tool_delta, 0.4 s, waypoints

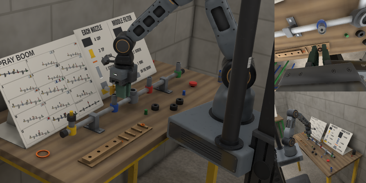R -15 676 1497, 1 100 0, 59 -1 81, 14. Base. Camera 798, 2 41 91, 100 -5 0

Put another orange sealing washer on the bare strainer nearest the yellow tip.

R549513499500501500496
